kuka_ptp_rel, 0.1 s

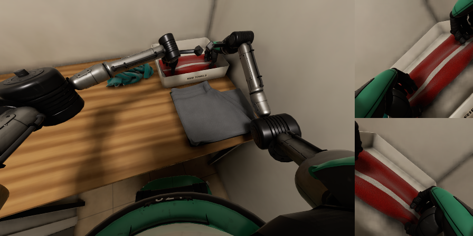R joints 50 19 -11 76 26 -66 -3, 706 -251 49, 17 3 -98, 97 16 17, 31, tips 15 24 124, 21 70 125, 4 70 125, -12 71 121, -28 72 109. L joints 85 8 -83 69 31 -66 68, 672 -55 52, 19 0 -98, -98 4 -19, 31, tips 15 -24 124, 21 -70 125, 4 -70 125, -13 -71 121, -28 -73 109. Torso joints 201. Base. Head -7 49. Camera 151 -9 432, 51 -8 -86, -12 -99 2

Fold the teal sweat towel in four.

R: PTP_REL {A1 0.32, A2 0.11, A3 0.04, A4 0.58, A5 0.03, A6 -0.85, A7 0.24}
R: GRIP(38.9)
R: SET_thumb({thumb_x 0.0, thumb_y -0.9, thumb_z 0.0})
R: SET_index({index_x 0.0, index_y 1.1, index_z 0.0})
R: SET_middle({middle_x 0.0, middle_y 1.0, middle_z 0.0})
R: SET_ring({ring_x 0.0, ring_y 1.0, ring_z 0.0})
R: SET_little({little_x 0.0, little_y 1.0, little_z 0.0})
L: PTP_REL {A1 0.37, A2 0.22, A3 0.37, A4 0.74, A5 0.29, A6 -0.75, A7 -0.18}
L: GRIP(38.4)
L: SET_thumb({thumb_x -0.4, thumb_y 1.0, thumb_z 0.0})
L: SET_index({index_x 0.0, index_y -1.1, index_z 0.0})
L: SET_middle({middle_x 0.0, middle_y -2.1, middle_z 0.0})
L: SET_ring({ring_x 0.0, ring_y -1.2, ring_z 0.0})
L: SET_little({little_x 0.0, little_y -1.1, little_z 0.0})
